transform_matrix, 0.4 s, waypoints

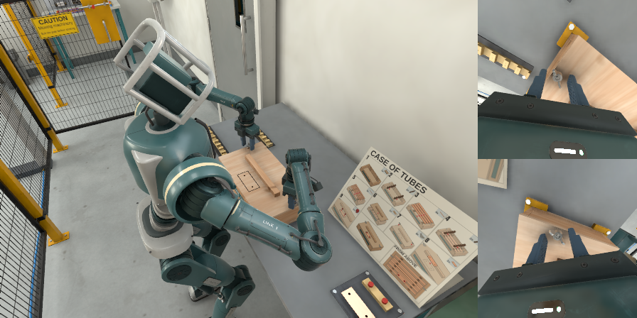R 384 -164 109, 0 0 -100, -83 -55 0, 42. L 385 217 107, -1 2 -100, 35 -94 -2, 42. Base. Camera -36 -741 941, 27 70 -66, 90 -42 -8
right matrix: 0.552 -0.834 -0.001 0.384 -0.834 -0.552 0.000 -0.164 -0.001 0.001 -1.000 0.109; gripper: 0.042
left matrix: 0.937 0.350 -0.008 0.385 0.350 -0.937 0.015 0.217 -0.002 -0.017 -1.000 0.107; gripper: 0.042
base: 0.000 0.000 0.000

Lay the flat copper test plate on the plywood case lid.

right matrix: 0.594 -0.804 -0.001 0.385 -0.804 -0.594 0.001 -0.171 -0.001 0.000 -1.000 0.163; gripper: 0.053
left matrix: 0.940 0.342 -0.007 0.385 0.342 -0.940 0.015 0.223 -0.002 -0.017 -1.000 0.152
